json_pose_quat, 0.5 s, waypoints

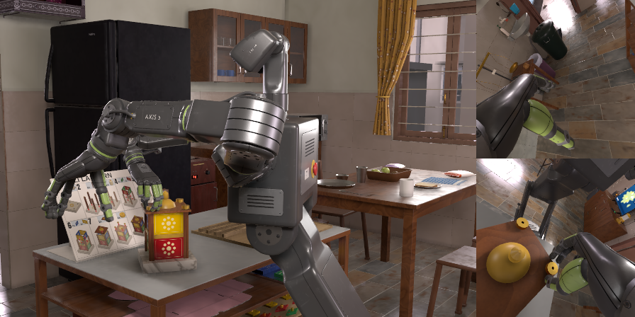R 468 -191 210, -1 1 -100, -87 49 1, 31, tips 15 24 124, 24 70 125, 6 70 125, -10 41 66, -21 39 60. L 315 399 325, 0 0 -100, -100 0 0, 96, tips 15 12 123, 21 -106 124, 4 -106 125, -13 -107 122, -28 -104 102. Base. Camera -313 1326 574, 31 -94 -12, -95 -31 1
{"right": {"position": [0.468, -0.191, 0.210], "rotation": [0.000, -0.505, 0.863, 0.006], "gripper": 0.031, "thumb": [0.015, 0.024, 0.124], "index": [0.024, 0.070, 0.125], "middle": [0.006, 0.070, 0.125], "ring": [-0.010, 0.041, 0.066], "little": [-0.021, 0.039, 0.060]}, "left": {"position": [0.315, 0.399, 0.325], "rotation": [0.000, -0.707, 0.707, -0.003], "gripper": 0.096, "thumb": [0.015, 0.012, 0.123], "index": [0.021, -0.106, 0.124], "middle": [0.004, -0.106, 0.125], "ring": [-0.013, -0.107, 0.122], "little": [-0.028, -0.104, 0.102]}, "base": [0.000, 0.000, 0.000]}

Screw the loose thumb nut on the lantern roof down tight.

{"right": {"position": [0.468, -0.192, 0.211], "rotation": [-0.003, -0.618, 0.786, -0.001], "thumb": [0.014, 0.024, 0.124], "index": [0.024, 0.070, 0.126], "ring": [-0.010, 0.040, 0.066], "little": [-0.021, 0.039, 0.059]}, "left": {"position": [0.314, 0.399, 0.326], "rotation": [0.001, -0.707, 0.707, -0.003]}}
